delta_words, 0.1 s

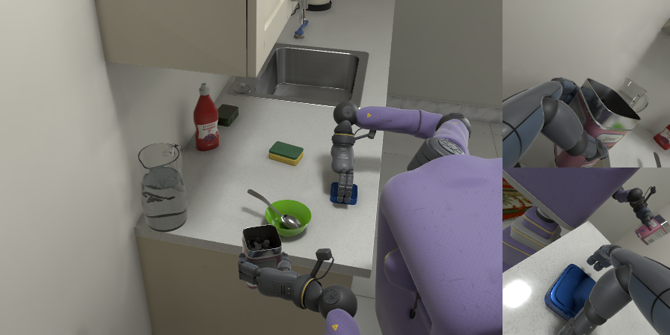R 265 896 1162, 0 100 -1, -18 -1 -98, 83, tips 17 -18 101, 26 99 102, 7 99 102. L 27 794 778, -21 29 93, 98 0 22, 67, tips 16 0 106, 26 -83 106, 7 -83 106. Camera 929, 0 58 81, 100 0 0

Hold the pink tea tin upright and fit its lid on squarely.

R down 9t500499499i500501500m500500500 L right 0 close 14t502466497i500527497m500515500
